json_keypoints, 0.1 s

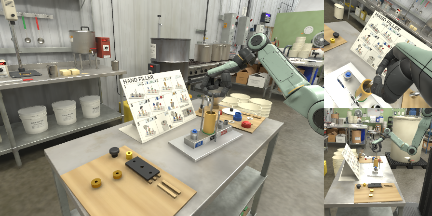R 553 -28 208, 0 18 -98, 94 34 6, 0, tips 22 41 129, 25 65 131, 8 54 76, -13 51 67. Base. Camera 121 613 437, 71 -60 -36, -64 -77 3
{"arm": {"points": [553.3, -49.8, 326.0, 543.6, -31.0, 207.4, 562.3, -24.2, 208.7], "thumb": [22.3, 41.5, 128.6], "index": [24.7, 65.0, 131.2], "middle": [8.4, 53.7, 76.0], "ring": [-13.4, 51.5, 67.0]}, "base": [0.0, 0.0, 0.000]}

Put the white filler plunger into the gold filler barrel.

{"arm": {"points": [551.6, -49.5, 306.6, 543.2, -31.4, 187.8, 561.9, -24.5, 189.2], "thumb": [23.2, 48.0, 125.1], "index": [26.0, 57.9, 127.2], "middle": [8.4, 53.8, 75.9], "ring": [-13.3, 50.6, 67.6]}}
